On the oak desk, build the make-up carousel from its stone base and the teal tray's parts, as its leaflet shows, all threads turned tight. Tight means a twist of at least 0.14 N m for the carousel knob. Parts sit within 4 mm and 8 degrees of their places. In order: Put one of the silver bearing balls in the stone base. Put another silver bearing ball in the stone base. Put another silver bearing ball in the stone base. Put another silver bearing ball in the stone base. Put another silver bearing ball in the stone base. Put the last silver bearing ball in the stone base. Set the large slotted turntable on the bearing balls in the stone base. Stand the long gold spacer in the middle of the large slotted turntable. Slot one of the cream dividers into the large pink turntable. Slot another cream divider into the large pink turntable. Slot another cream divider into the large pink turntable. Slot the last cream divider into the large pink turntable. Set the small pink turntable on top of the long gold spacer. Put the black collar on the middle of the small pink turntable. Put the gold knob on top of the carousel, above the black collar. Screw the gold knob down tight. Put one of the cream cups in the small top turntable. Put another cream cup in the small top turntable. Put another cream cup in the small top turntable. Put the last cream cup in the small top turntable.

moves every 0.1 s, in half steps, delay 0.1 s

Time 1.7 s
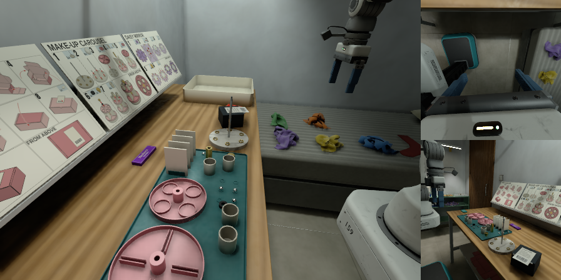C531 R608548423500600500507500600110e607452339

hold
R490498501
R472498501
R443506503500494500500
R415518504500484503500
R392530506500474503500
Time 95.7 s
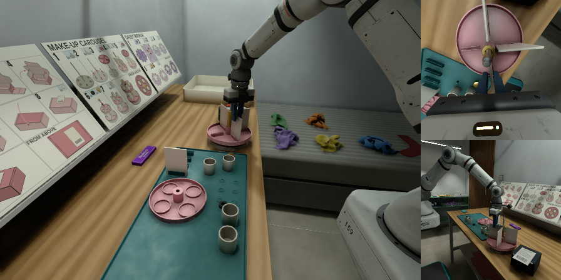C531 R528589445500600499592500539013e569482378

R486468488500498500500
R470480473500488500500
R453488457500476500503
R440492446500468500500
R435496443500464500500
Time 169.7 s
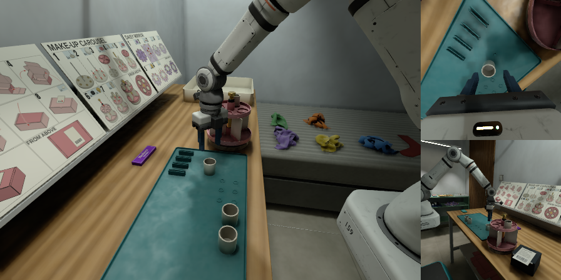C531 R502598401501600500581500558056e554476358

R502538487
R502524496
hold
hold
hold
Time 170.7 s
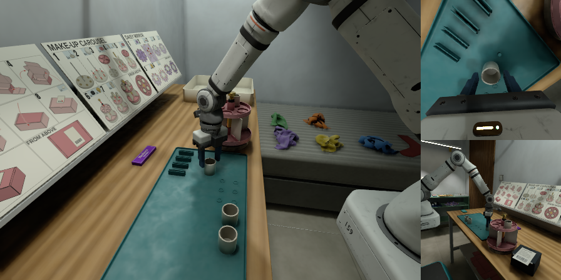C531 R502612399500600499581500559056e549482361

R500514500
R500508500
hold
hold
R500500500500500500460
R500500500500500500460
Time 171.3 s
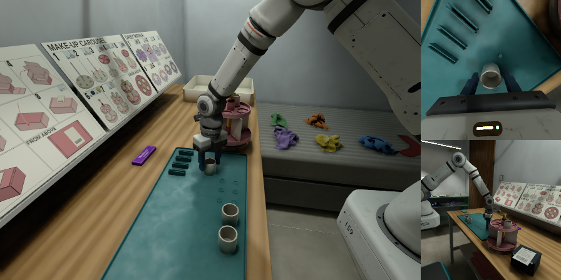C531 R502615399500600499581500559056e547484362

R500500500500500500460
R500498500500500500460
R500498500500500500490
R500500500500500500490
R500496500500500500490
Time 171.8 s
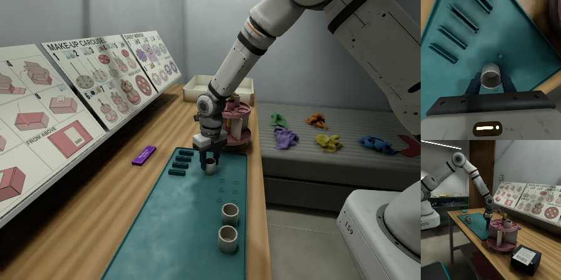C531 R502615399500600499581500559043e547484362

R500476503
R497450506
R491424519
R483408537
R478406553
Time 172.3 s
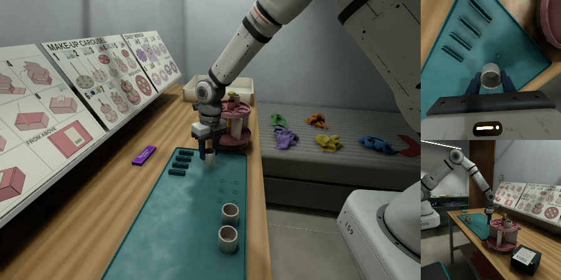C531 R500603402500600500581500559043e551480360

R479410563
R481416574
R485422581
R490430587
R498436593
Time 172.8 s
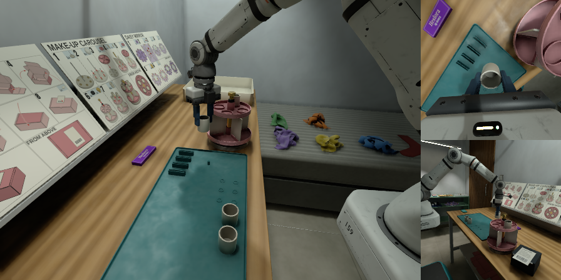C531 R495580420500600499581501559043e555479363

R509446600
R518456603
R531470602
R542482600
R548496589
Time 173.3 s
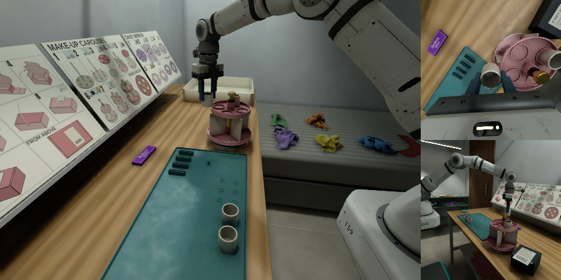C531 R500568447500600499581501559043e556488375

R547508573
R541516554
R533520540
R520522522
R510522508
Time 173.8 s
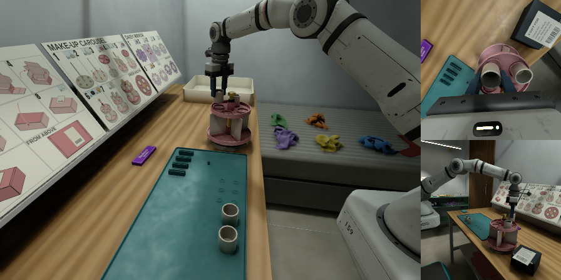C531 R510571463500600499581501559043e560498386

R503514500
hold
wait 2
R500500500
R500504500
R500508500
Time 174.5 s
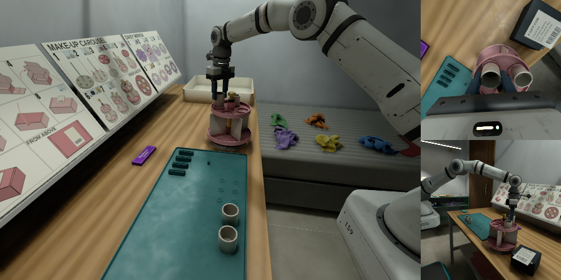C531 R511574463500600499581501559043e560499387

R500510500
R500510500
R500510500
R500510500
R500510500
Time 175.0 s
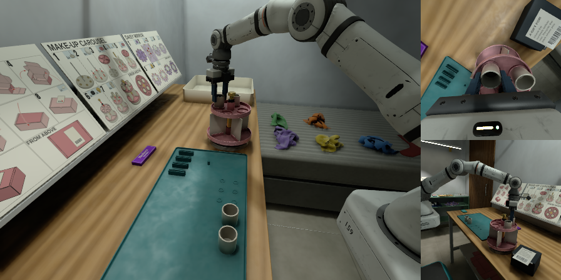C531 R511576463500600499581501559043e560499387

R500506500
R500502500
hold
hold
R500500500500500500510
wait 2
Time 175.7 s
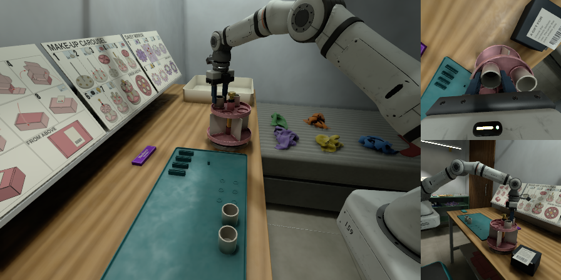C531 R511577463500600499581501559043e560500388

hold
R500488500
R500468500
R496454493
R491456481
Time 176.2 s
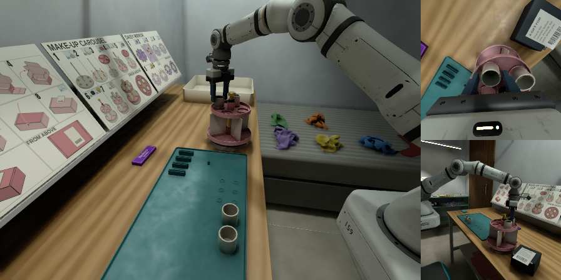C531 R511576463500600499581501559053e560499387

R481466458
R469480431
R463492409
R465502396
R470510392500500500503
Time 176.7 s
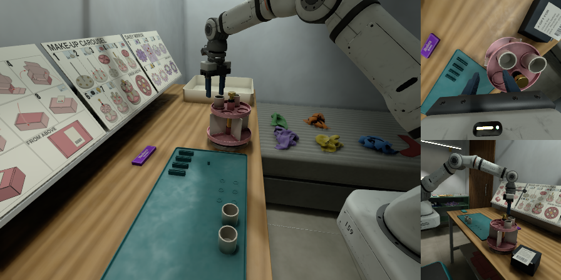C531 R505567450500600500581500559053e559488378

R476514390
R480518389
R485520389
R490522390
R495524391
